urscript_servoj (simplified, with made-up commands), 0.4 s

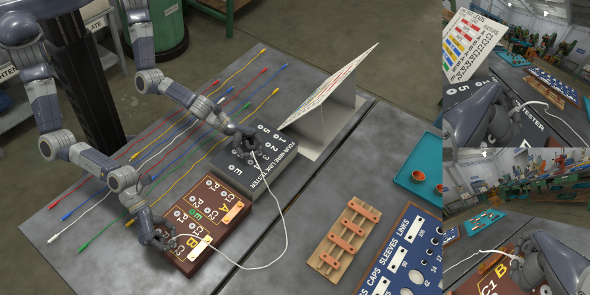R joints 26 44 -39 59 -2 -38 97, 757 -269 80, 69 41 -60, 53 -85 1, 0, tips 18 35 107, 22 55 107, 6 45 63, -10 44 55, -22 42 50. L joints -32 42 31 62 -47 -36 97, 749 97 112, 75 -41 -52, -49 -87 -2, 1, tips 17 -35 106, 20 -57 107, 6 -45 63, -10 -44 55, -22 -42 50. Torso joints 554. Base. Camera 1149 -499 1058, -42 46 -78, 74 67 -1
right: servoj([0.4557, 0.7647, -0.6884, 1.0338, -0.0322, -0.6583, 1.6939])
right: rq_move(254)
right: set_thumb([0.018, 0.035, 0.107])
right: set_index([0.022, 0.055, 0.107])
right: set_middle([0.006, 0.045, 0.063])
right: set_ring([-0.010, 0.044, 0.055])
right: set_little([-0.022, 0.042, 0.050])
left: servoj([-0.5541, 0.7370, 0.5461, 1.0785, -0.8202, -0.6348, 1.6989])
left: rq_move(253)
left: set_thumb([0.017, -0.035, 0.106])
left: set_index([0.020, -0.057, 0.107])
left: set_middle([0.006, -0.045, 0.063])
left: set_ring([-0.010, -0.044, 0.055])
left: set_little([-0.022, -0.042, 0.050])
set_torso([0.554])
set_base([0.000, 0.000, 0.0000])

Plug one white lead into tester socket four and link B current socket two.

right: servoj([0.3845, 0.8045, -0.6623, 0.9585, -0.0645, -0.6720, 1.7632])
right: rq_move(255)
right: set_thumb([0.020, 0.044, 0.103])
right: set_index([0.021, 0.045, 0.100])
left: servoj([-0.5690, 0.7325, 0.5625, 1.0540, -0.8536, -0.5839, 1.7990])
left: rq_move(255)
left: set_thumb([0.020, -0.043, 0.103])
left: set_index([0.021, -0.048, 0.101])
left: set_ring([-0.011, -0.043, 0.055])
left: set_little([-0.021, -0.042, 0.050])
